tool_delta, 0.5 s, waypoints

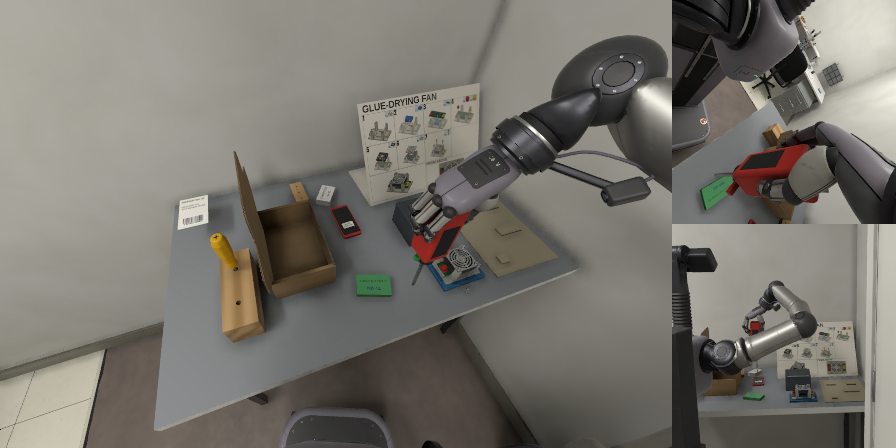R 141 267 217, -5 99 14, -93 0 -36, 36, tips 13 10 105, 17 59 106, 4 59 104, -10 59 102. Base. Head 2 50. Camera 587, 0 76 65, 100 0 0

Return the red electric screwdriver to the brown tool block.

R507680457499499505484t501531492i500481494m500493498r501495499 B500500500
